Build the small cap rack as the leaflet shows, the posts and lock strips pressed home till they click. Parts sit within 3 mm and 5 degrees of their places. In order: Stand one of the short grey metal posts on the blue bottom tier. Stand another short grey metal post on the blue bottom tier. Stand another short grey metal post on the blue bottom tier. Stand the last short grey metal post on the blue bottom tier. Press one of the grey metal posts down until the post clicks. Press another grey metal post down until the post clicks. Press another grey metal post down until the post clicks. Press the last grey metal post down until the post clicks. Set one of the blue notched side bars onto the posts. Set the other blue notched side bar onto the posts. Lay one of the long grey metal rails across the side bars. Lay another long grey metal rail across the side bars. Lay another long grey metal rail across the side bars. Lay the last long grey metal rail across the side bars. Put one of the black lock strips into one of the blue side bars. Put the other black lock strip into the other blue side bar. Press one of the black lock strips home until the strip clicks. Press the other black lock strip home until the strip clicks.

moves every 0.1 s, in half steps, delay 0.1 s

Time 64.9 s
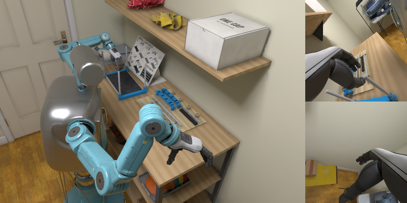C538 R535652368509600500600491498096t515488623i521606624m504606625e474669362 L448709609515597482429523566028t515475624i524432625m506432625e367680600

L490504503485502494500
L492510502491500497500
hold
hold
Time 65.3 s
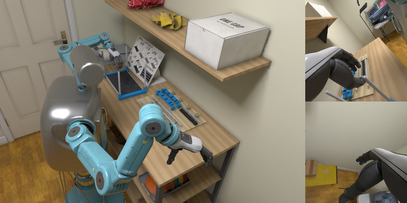C538 R534652368509600500600491498096t515488623i521606624m504606625e474669362 L447709609517595475430530565028t515475624i524432625m506432625e367682600

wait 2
Lt504498501i501496501m500499501
Lt528485498i502476500m500488503
Lt547466485i503452492m500458503
Lt546449468i502439478m499431487
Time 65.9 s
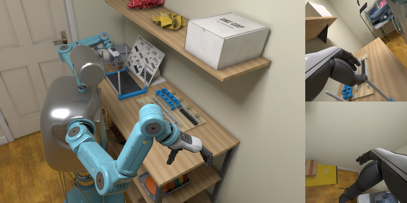C538 R535652368509600500600491498096t515488623i521606624m504606625e474669362 L447709609517595475430529565035t543462622i526408625m506416629e367682600

Lt521441457i501453475m498434477
Lt494451462i500473481m498457474
Lt485471478i500489490
Lt491490493i498500500m500495494
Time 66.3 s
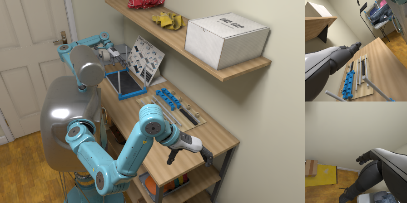C538 R535652368509600500600491498096t515488623i521606624m504606625e474669362 L447709609517595475430529565032t564403578i527360601m505350606e367682600

Lt497505505i493522518m499521515
Lt495521512i490552527m499569521
Lt485535512i493577519m501599490
Lt472544503i497569506m502580459
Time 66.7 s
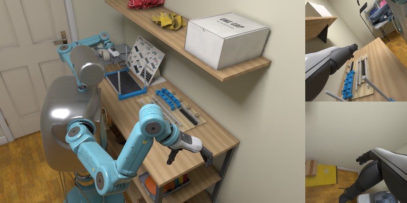C538 R535652368509600500600491498096t515488623i521606624m504606625e474669362 L447709609517595475430529565000t554410585i518395624m503395625e367682600

Lt472539495m504539452
Lt479524496
Lt490511496
Lt496503498i500502500
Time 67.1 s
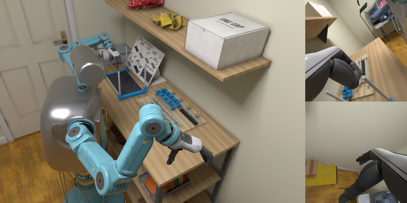C538 R535652368509600500600491498096t515488623i521606624m504606625e474669362 L447709609517595475430529565000t525453584i517449625m506456576e367682600

L504498501497500499500t498502499
L511494501493500498500t498502499i500502499
L511498501493500498500
L509512501496500499500t499500498
